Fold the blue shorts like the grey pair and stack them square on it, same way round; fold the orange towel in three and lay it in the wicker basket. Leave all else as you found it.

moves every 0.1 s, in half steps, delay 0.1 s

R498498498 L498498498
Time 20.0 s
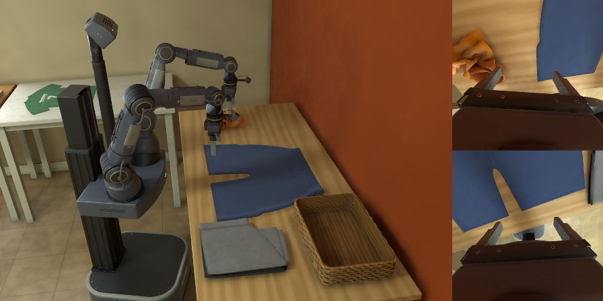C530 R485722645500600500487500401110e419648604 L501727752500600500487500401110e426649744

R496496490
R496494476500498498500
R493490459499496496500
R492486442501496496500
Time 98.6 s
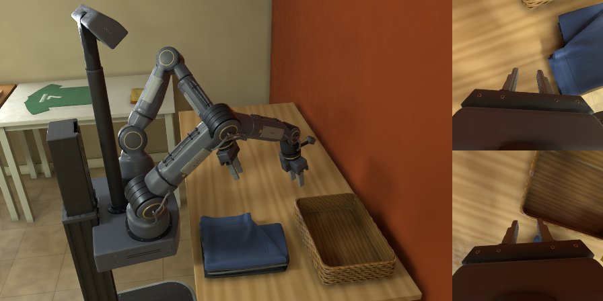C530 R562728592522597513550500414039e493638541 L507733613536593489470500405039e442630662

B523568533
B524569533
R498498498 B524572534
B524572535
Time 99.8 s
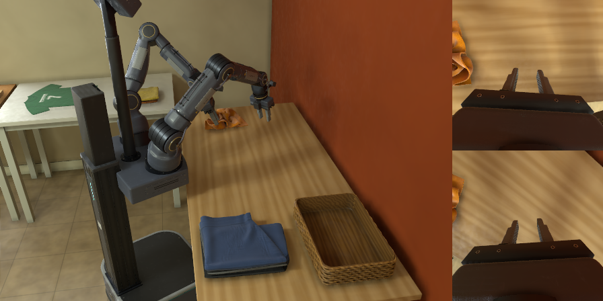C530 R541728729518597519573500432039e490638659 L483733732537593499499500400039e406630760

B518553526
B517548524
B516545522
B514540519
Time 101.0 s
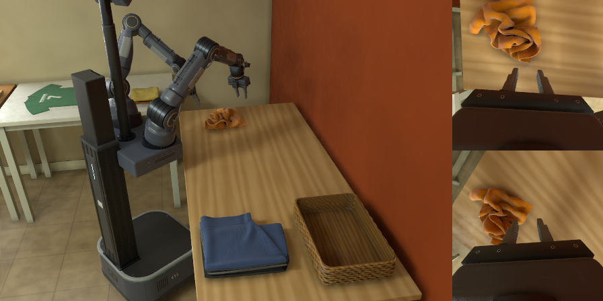C530 R517728792515597521582500443039e476638716 L458733787537593505513500401039e378630804

hold
hold
R498508500 L500508498500500500496
R498520502 L500518498502500498500
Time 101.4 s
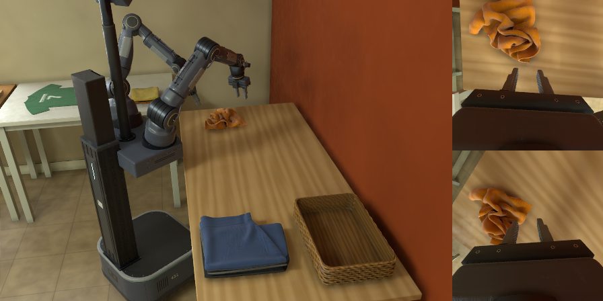C530 R517728792515597521582500443039e476638716 L458733787537593505513500401039e378630803

R501532504 L502530498
R501542506 L501538496504500497500
R501550508 L506546497504500497500
R501554508 L508550497504500497500
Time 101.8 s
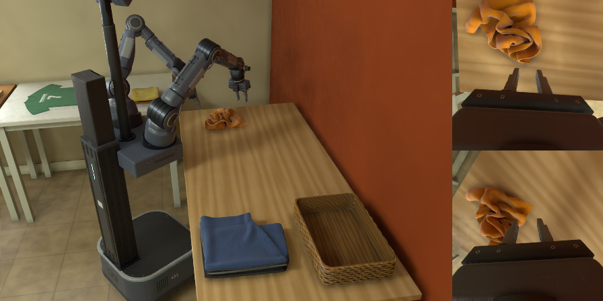C530 R517735793515597521582500443039e477641718 L459739786538592506513501401035e383631803

R504556510 L510552498504500497500
R504558510 L510550498504500497500
R504558510 L511550496503500495500
R504556510 L512548498503500495500
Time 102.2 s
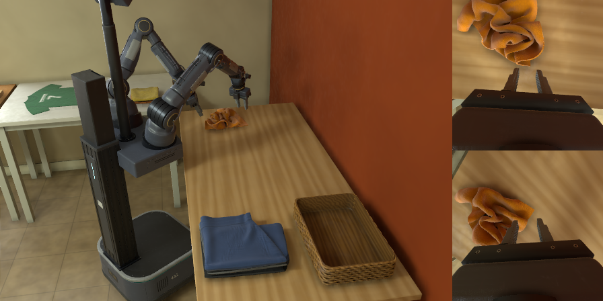C530 R518747795515597521582500443039e480647723 L461750786540591508513503401035e393635801

R504556511 L512550498504500497500
R504558511 L514550502
R504558511 L519548503
R506554511 L521546505
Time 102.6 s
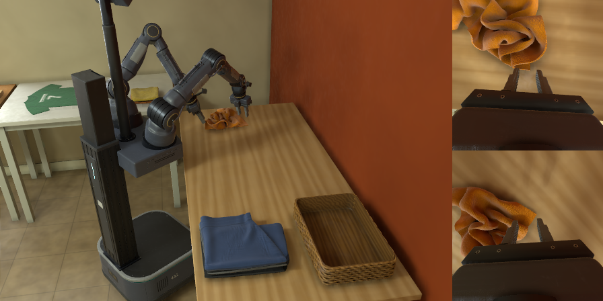C530 R519759798515597521582500443039e482656729 L464761786541591510513505401035e402643803

R506548509 L519542505
R505542507 L517534505
R503530506 L513524504
R503522506 L509518503
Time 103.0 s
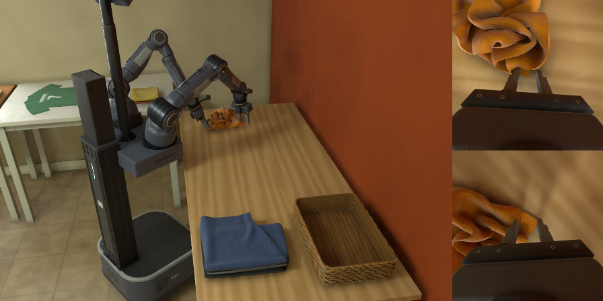C530 R520770800515597521582500443039e484664733 L469770787541591510513505401035e408652806

R502510502 L504508501
hold
hold
hold
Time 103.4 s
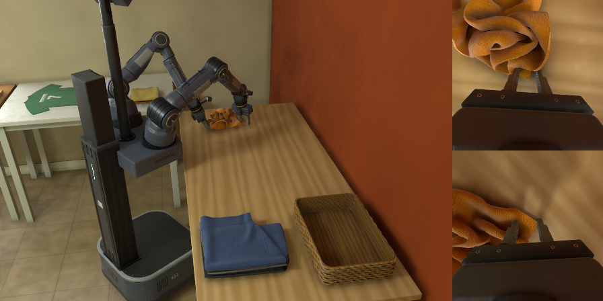C530 R521772801515597521582500443039e484666733 L470772788542590511513506401035e410654807

R500506498500500500490 L500504498498500500494
R500506498500500500490 L500504500
R500504498500500500490
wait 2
R497506496500500500504
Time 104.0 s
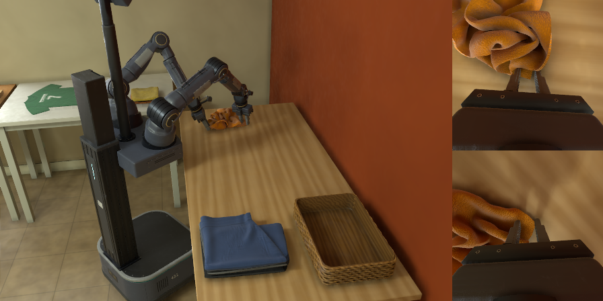C530 R521772801515597522582500443029e485667733 L470772788541590511513505401029e410654807

R497506496500500500496 L500504498500502500494
hold
L498502498
L498502498498500500500
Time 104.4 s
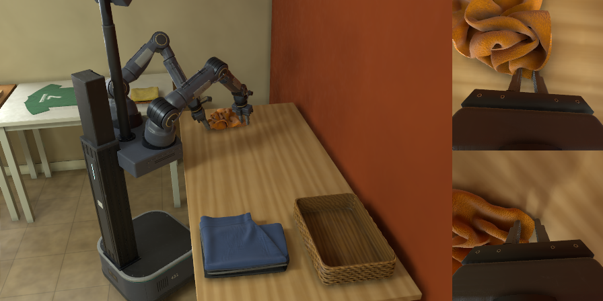C530 R521772801515596522582501443030e485666733 L470772788542590511513506401023e410654807

hold
hold
R497506496498500500491 L500502498498500500491
hold
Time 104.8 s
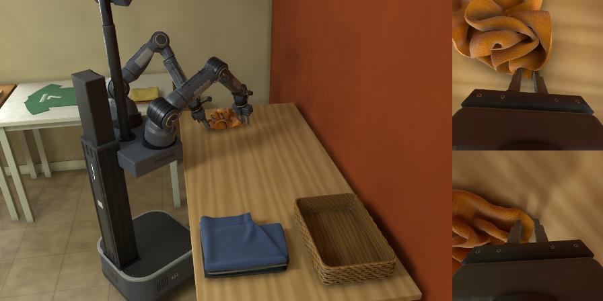C530 R521772801515596522582501443019e485666733 L470772788542590511513506401023e410654807

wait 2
L498504498
hold
R497506496500500500503
R497506496500500500494 L498502500500500500495
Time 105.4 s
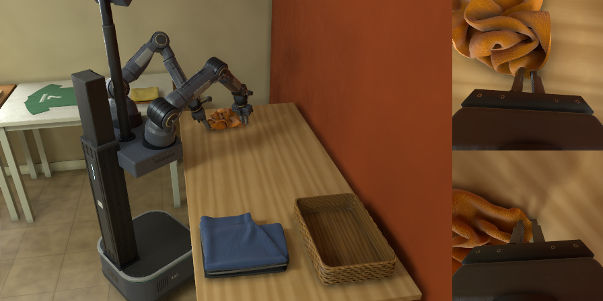C530 R521772801515597522582500443017e484667733 L470772788542590510513505401015e409654807

hold
R497506496498500500500
R497506496498500500490
hold
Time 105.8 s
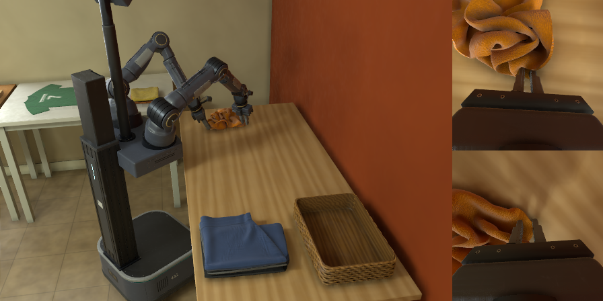C530 R521772801515596522582500443019e484666733 L470772788542590510513505401011e409654807

hold
R497506496498500500497 L498502500500500500495
R497506496498500500497
L498502502
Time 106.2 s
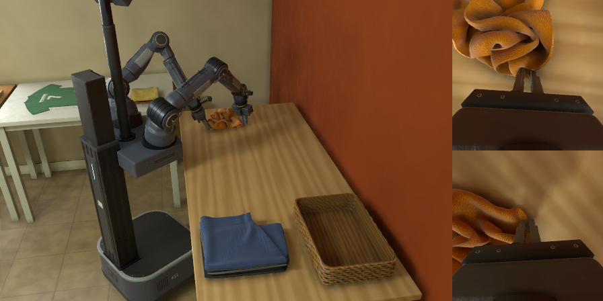C530 R521772801515597521582500443007e484667734 L470772788542590510513505401011e409654807

hold
L498502500500500502504
hold
hold
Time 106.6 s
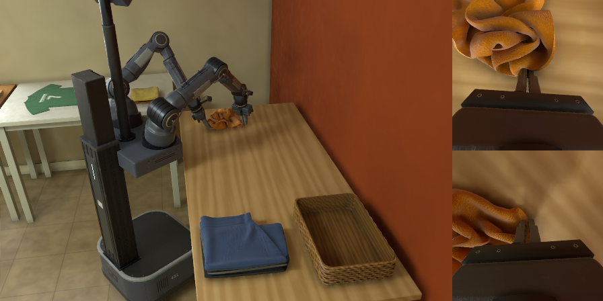C530 R521772801515597521582500443007e484667734 L470772788542590510513505401004e409654807

hold
R500498498500500500500 L500500498
hold
L498500500
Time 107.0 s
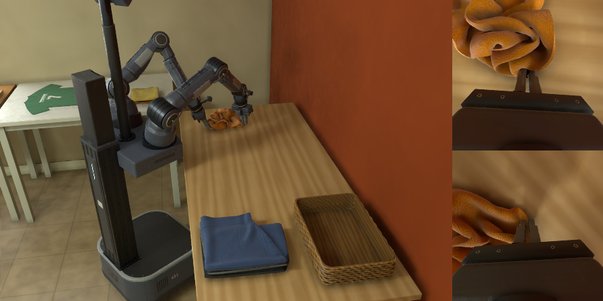C530 R521772801515597521582500443006e484666734 L470772788541591510513506401006e410654807

R498500498
hold
R498500498500500500495 L498500498500500500495
hold
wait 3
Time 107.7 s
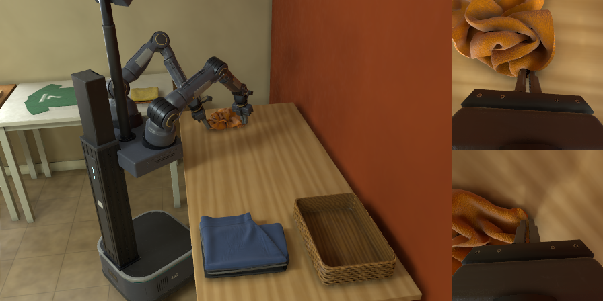C530 R521772801515597521582500443002e484666733 L470772788541591510513506401002e409654807

hold
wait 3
R497494496500500500510
R495486495500500500540
R492472491500500500540
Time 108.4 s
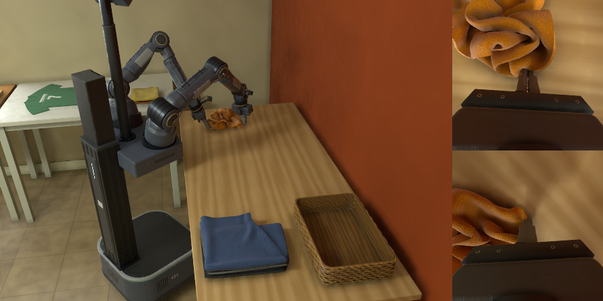C530 R521771800514597521582500443000e484666733 L470772788541591510513506401002e409654807

R492460487500500500540
R489454486500500500540
R489456486
R492466489
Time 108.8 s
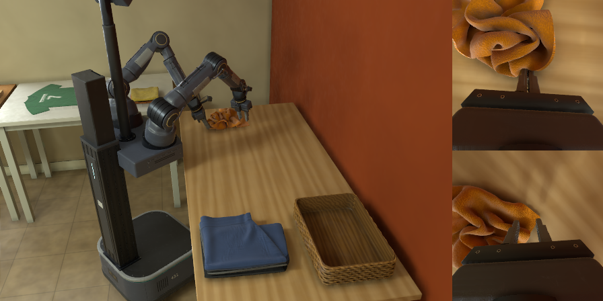C530 R519764798514597521582500443042e483660731 L470772788541591510513506401002e409654807

R494478491
hold
hold
hold
